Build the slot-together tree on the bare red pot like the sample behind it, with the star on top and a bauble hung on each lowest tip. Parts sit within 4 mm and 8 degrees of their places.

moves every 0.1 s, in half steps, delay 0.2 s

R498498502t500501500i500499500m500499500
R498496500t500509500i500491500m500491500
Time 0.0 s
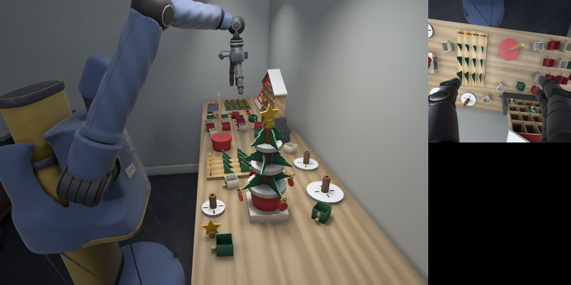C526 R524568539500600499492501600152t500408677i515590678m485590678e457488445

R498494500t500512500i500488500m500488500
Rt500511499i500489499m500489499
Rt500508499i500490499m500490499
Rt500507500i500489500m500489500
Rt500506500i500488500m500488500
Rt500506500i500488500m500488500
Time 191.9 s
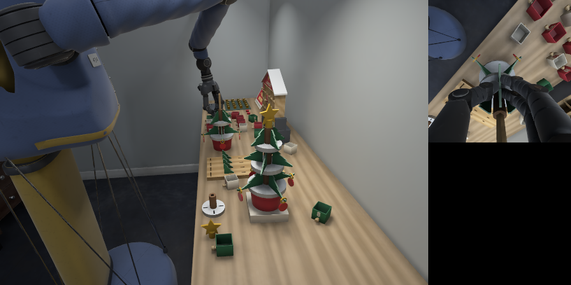C526 R495607559516599493572493569000t500489676i515509678m485511677e510470474

Rt500498500i500502500m500502500
R498496502t500497500i500503500m500503500
R495480503t500496500i500504500m500504500
R493460505t500487500i500513500m500512500
R493450505t500485500i500515500m500514500
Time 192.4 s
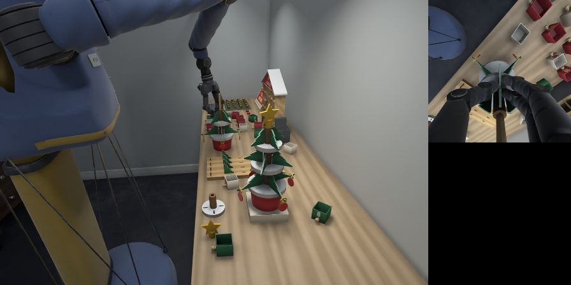C526 R494605559516599493572493569005t500486676i515513678m485514678e510469474

R493452505
R490460498498492500500i500507500
R486470489496480499500e493468494
R477474476497464497500e492460488
R471478467497454495500t500499501
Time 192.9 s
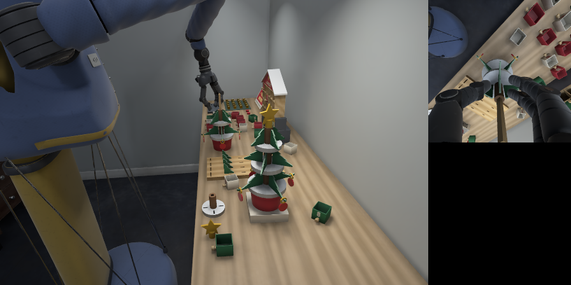C526 R492594559516598493567494574034t500471676i515528678m485528678e509461472

R471482465497454495500
R476488468497458497500
R479492456497456497500
R481496438497448495500e509472453
R482502414497438493500e516470430
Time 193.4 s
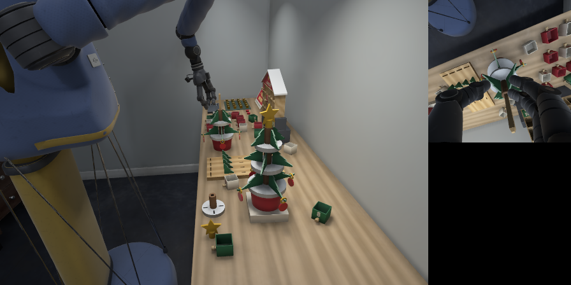C526 R486591549522598499530494595036t500470677i515528678m485528678e509452466

R485508392497432493500e525478407
R492512381497434493500e533490389
R497514378499436494500e535502373
R499518379499436494500e536514356
R501518385499442494500e526510356
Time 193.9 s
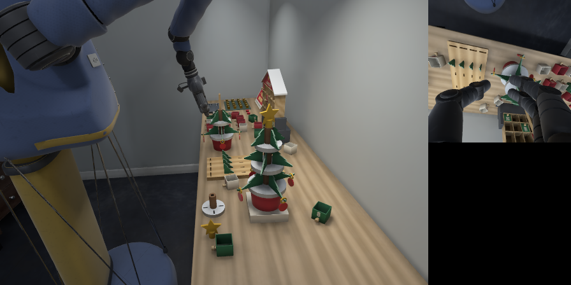C526 R484593520525596513468496595036t500470677i515528678m485528678e515447440

R502516398501450494500e515512360
R502514410501456494500e514526354
R501514414501458496500e509538342
R503514421500462498500
R505514423501464496500
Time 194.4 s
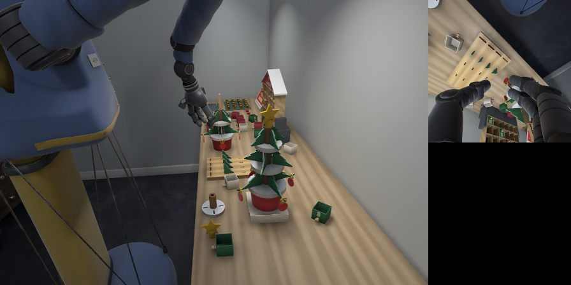C526 R485598492521594526428497569036t500470677i515528678m485528678e520452401

R503514425501466496500
R504512429503468497500e468548341
R504514429502466498500
R504514429502466498500
R504514429502466498500
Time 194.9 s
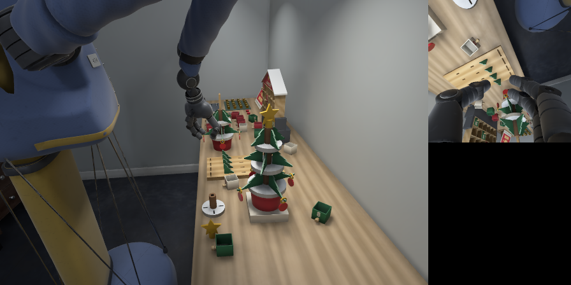C526 R486602472513593534409498542036t500470677i515528678m485528678e514465358

R506512428503466497500e428540365
R506514426503464497500
R505516423502462498500
R506518417502460498500
R510522408502454498500e407534393
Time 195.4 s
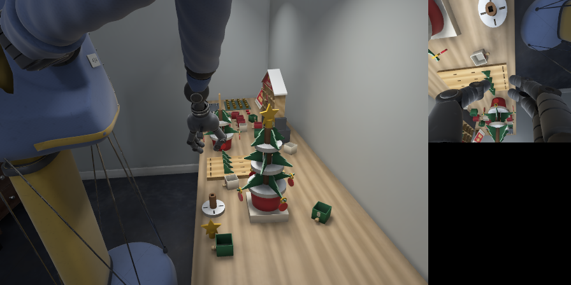C526 R488607451502592539400498509036t500470677i515528678m485528678e495476322

R510528400504450499500e407532405
R512530400504450499500e413554421
R514532411504452501500e430570437
R514528436502462500500e459554462
R515526460500472500500e487536485
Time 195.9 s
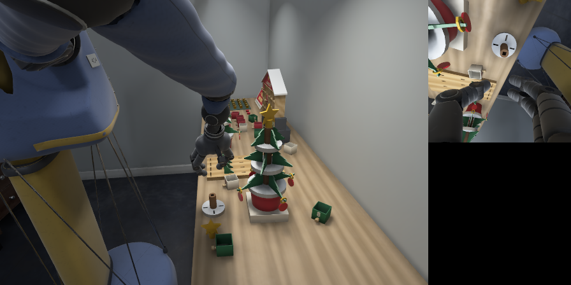C526 R491615425484590541406500465036t500470677i515528678m485528678e472489298

R516532473500474500500e504534501
R515542477500474500500e511540507
R509538486500480500500e514532511
R500534498500490500500e516518510
R492528508
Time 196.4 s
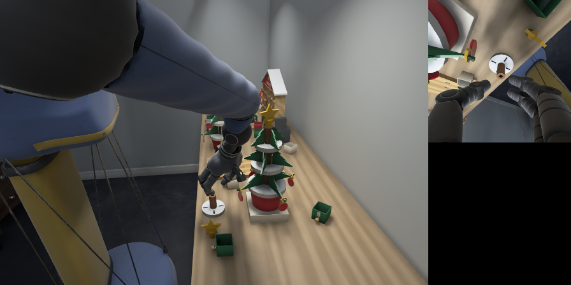C526 R496625417473589538418500443036t500470677i515528678m485528678e473499298

R489526514
R492516508
R497504503
hold
R498496502500498500500
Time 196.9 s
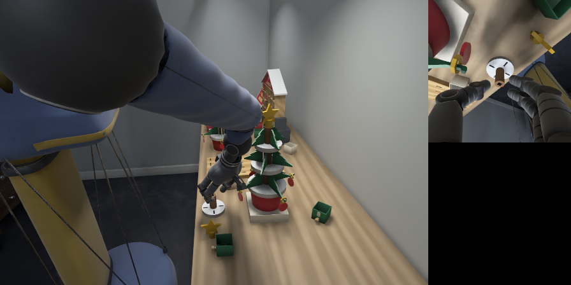C526 R494631418473589537418500442036t500470677i515528678m485528678e475501300

hold
hold
hold
R494510509
R488524516
R485534519
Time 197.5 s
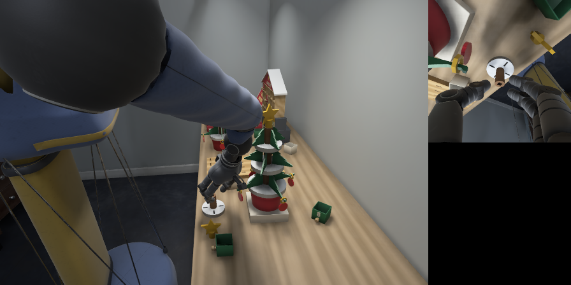C526 R494631418473589537419500441036t500470677i515528678m485528678e476501301

R485536519
R488532516
R489522512
R492508506
hold
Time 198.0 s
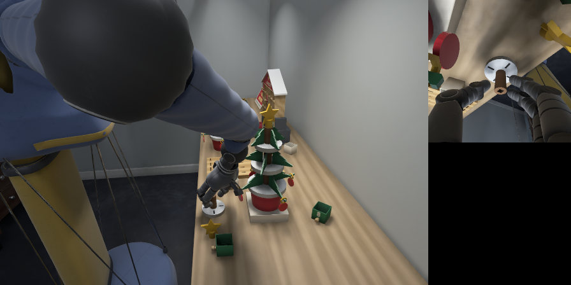C526 R491640423472589537419499441036t500470677i515528678m485528678e481506305

hold
R498498502t500505500i500496500m500497501
Rt500506500i500495500m500496501
Rt500506500i500495500m500496500
Rt500506500i500495500m500494500
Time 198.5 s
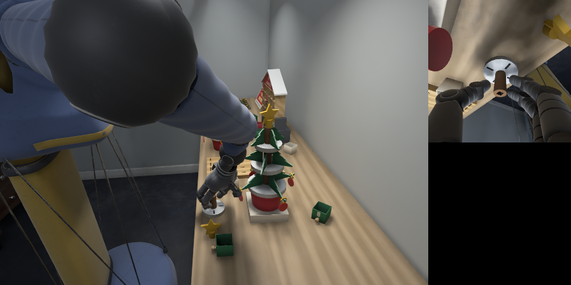C526 R491641423473589537419500441032t500472677i515527678m485527678e481506305

Rt500506500i500495500m500494500
Rt500506500i500495500m500495500
Rt500506500i500495500m500494500
Rt500505498i500497499m500496499
Rt500512494i500491496m500490496
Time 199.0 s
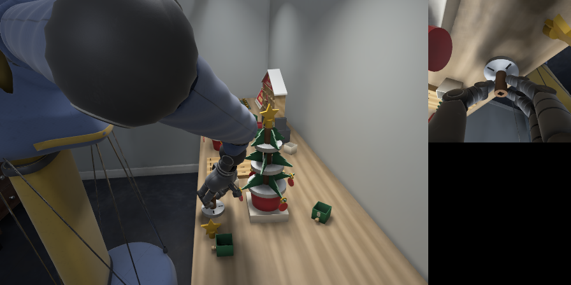C526 R491641423473589537419500441018t500480678i515521679m485521679e481506305

Rt500520491i500485494m500485494
R498494502t500521490i500484493m500483493
R498476502t500521491i500484494
R500456502
R498442502
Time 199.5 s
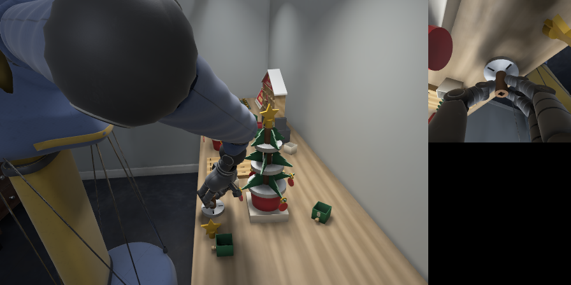C526 R491639423473589537419500442014t500482676i515519678m485519678e480506304

R498440502
R497450505
R499458514500500500500
R499454533500502500500
R499446551
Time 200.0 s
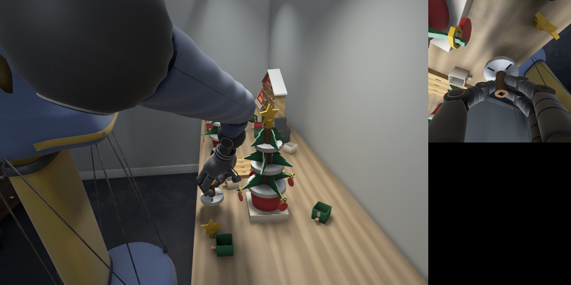C526 R491625424473589537419500442014t500482676i515519678m485519678e477501301

R498448553
R497458549500502500500
R497460549e525480524
R496458552
R496448573
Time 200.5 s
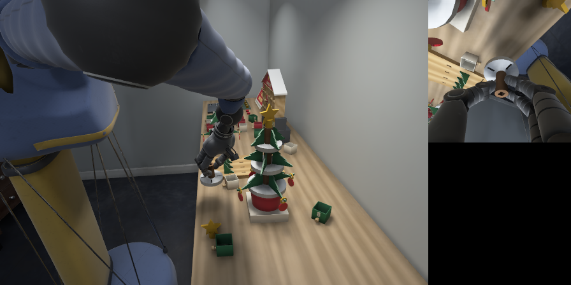C526 R491613437474589538418500443014t500482676i515519678m485519678e484497308

R494440591
R494434601500502500500e558470568
R493434605e558468570
R492436607e557468574
R493438603e552468577
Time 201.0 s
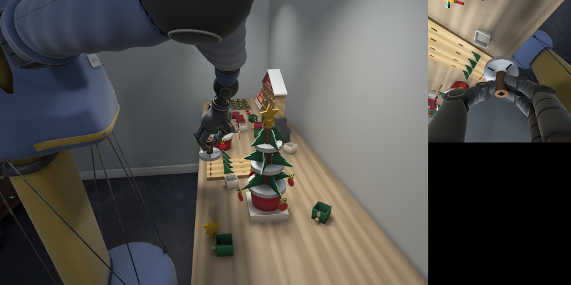C526 R490598461475589537417500444014t500482676i515519678m485519678e500489326

R493444593502500500500e543472573
R492452582e534476559
R492456572
R495458569
R495454579
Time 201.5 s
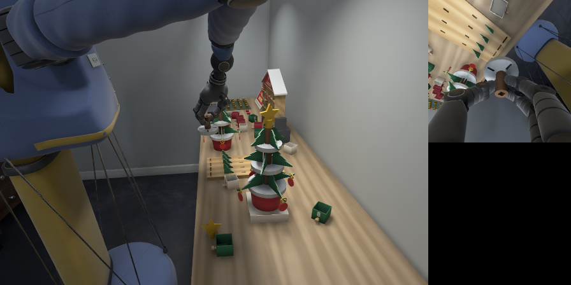C526 R488584485474589538417500444014t500482676i515519678m485519678e512480347

R493446595e530468576
R491442603500502500500e528462586
R492440607e525464590
R493442603502502500500e520474586
R495444595502504500500e513472579
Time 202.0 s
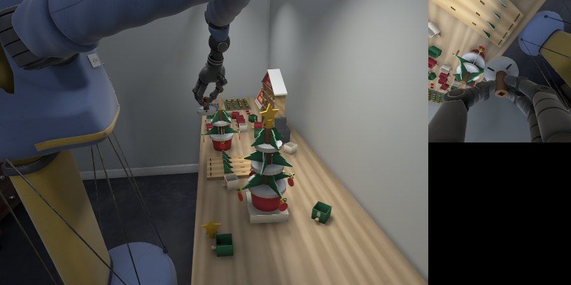C526 R487570510475589537417500445014t500482676i515519678m485519678e520470372

R497456577502504500500
R499468561502504500500
R500476547502506500500
R503482542500508498500
R505486542500506498500
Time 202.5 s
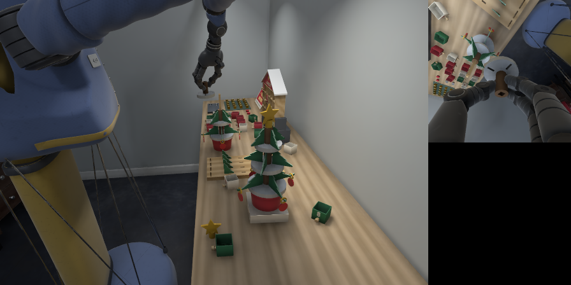C526 R487560530476589539415499448014t500482676i515519678m485519678e523465390

R506490544500504500500
R508496537
R508500526e502500517
R505500513
R499498506502502498500
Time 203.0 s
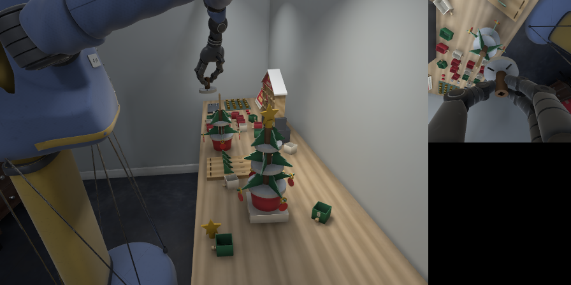C526 R490558540477589539413499451014t500482676i515519678m485519678e524464399

Rt500519491m500482493
hold
hold
hold
hold
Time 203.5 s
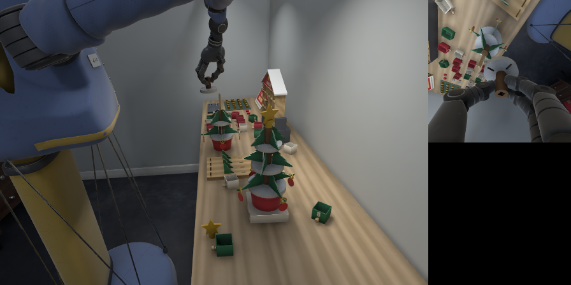C526 R490558541478589540413500452014t500482676i515519678m485519678e524464399

R513500513498498500500
R529502527496496501500
R540506540496496501500
R544508543496496501500
R537508537496496501500
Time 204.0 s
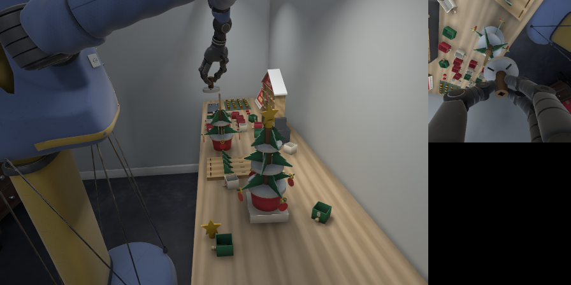C526 R496559546476589538414499450014t500482676i515519678m485519678e524464405

R527506527496498499500
R513510515498498498500
R503514507e502506511
R500518502e503510507
R498518502e503512505
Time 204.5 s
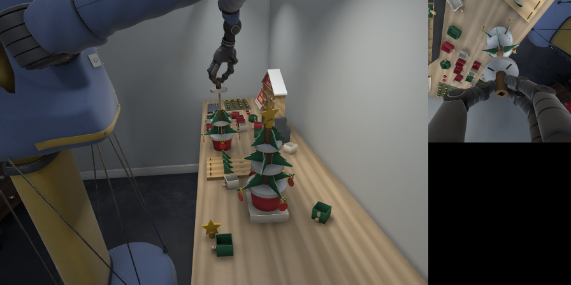C526 R502563552475590535415497447014t500482676i515519678m485519678e524464413

R497520503
R497520503
R498532502
R496546501
R496562501
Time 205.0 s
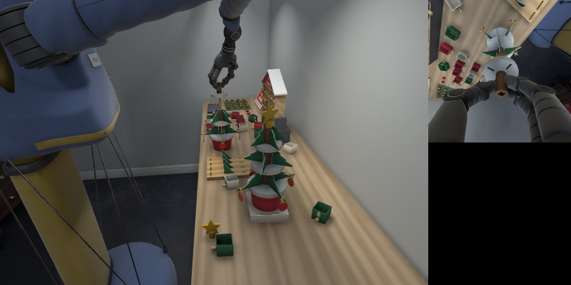C526 R503570552475590535415497447014t500482676i515519678m485519678e525468414

R498572502e508544510
R498560502
R498536502
R496516501
hold
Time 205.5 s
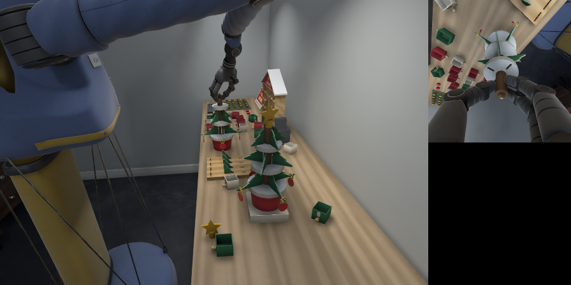C526 R503585552475590535415497447014t500482676i515519678m485519678e527478416

hold
Rt500510497i500492498m500491497
Rt500501500i500500501m500499500
Rt500499500i500502500m500501500
R498498500t500498500i500503500m500503500
R501482494t500497499i500504499m500504499
R507464489t500491500i500508500m500508500
R510446482t500490500m500508500
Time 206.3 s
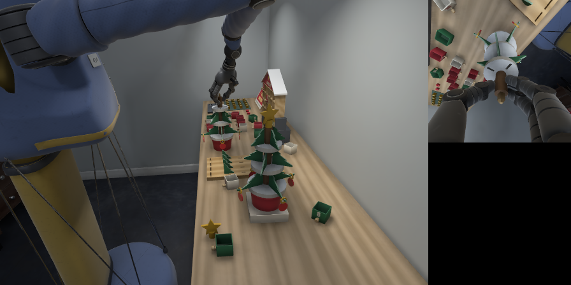C526 R503585551475590535415497447020t500479677i515521678m485522678e527477415

R513440478t500493500
R512448482m500502500
R507464489m500499500e494476488
R500484498
hold
